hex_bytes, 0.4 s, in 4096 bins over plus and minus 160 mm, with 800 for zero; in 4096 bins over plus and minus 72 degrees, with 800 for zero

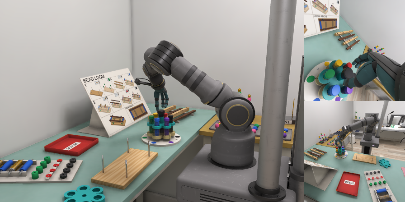R 37 343 1320, -1 100 -1, 48 1 87, 48, tips 13 9 105, 18 70 106, 3 69 105. Base. Camera 501, 0 23 97, 100 1 0

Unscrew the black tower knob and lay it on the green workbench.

80480B8077F7804C53672800800800800800800800800800800800800
